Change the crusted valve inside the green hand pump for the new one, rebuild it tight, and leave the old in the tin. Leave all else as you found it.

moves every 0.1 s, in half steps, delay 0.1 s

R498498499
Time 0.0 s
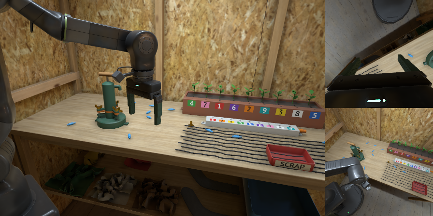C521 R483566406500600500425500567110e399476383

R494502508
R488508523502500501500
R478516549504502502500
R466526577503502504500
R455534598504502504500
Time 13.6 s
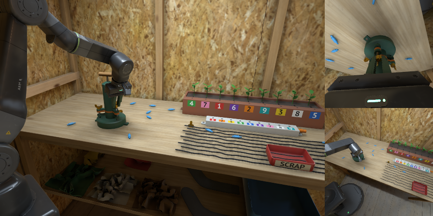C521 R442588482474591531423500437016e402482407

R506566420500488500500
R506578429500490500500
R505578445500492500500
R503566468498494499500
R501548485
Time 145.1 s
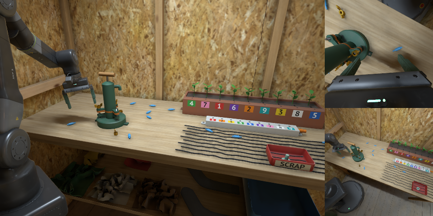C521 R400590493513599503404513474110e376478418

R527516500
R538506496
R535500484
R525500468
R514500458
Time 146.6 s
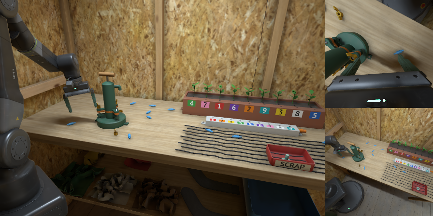C521 R401593492513599503404514475110e376478419

R543498508
R537500485
R526500466
R514500458
R505500455
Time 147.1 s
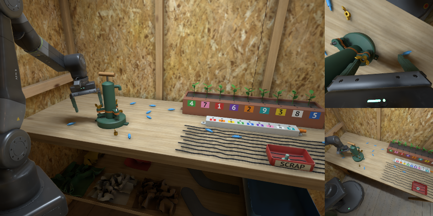C521 R408593488513599504404514474110e379478417

R486500462
R469498473
R461500494
R462500512
R474500529
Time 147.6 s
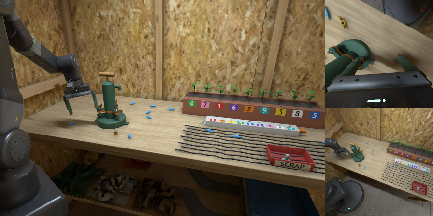C521 R401593484513599503404514474110e377477413

R487498536
R501498538
R515500537
R532500521
R542500505
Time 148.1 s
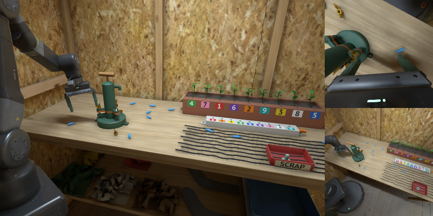C521 R403593492513599503404514475109e377479420

R537500485
R526500466
R515498456
R504500453
R484500461
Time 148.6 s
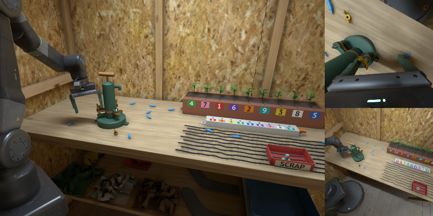C521 R408593485513599504404514474110e379477415

R468498475
R462500496
R463500515
R474500529
R487498536
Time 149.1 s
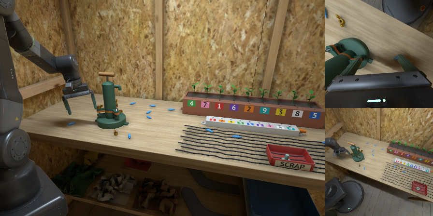C521 R400594485514599503404514475110e376477414

R503498539
R517500538
R532500521
R543500504
R536500482
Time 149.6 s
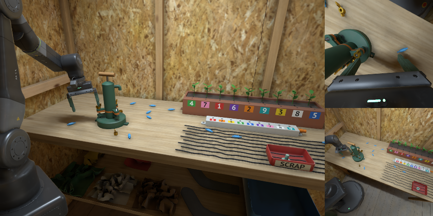C521 R405593493513599503404514474110e378479420

R524500465
R513500457
R503500454
R483498462
R468498475
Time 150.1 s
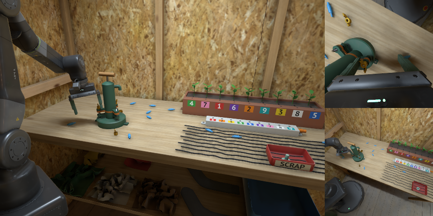C521 R407594484513599504404514474110e378477413

R462500496
R465500516
R474500529
R487500536
R503500539
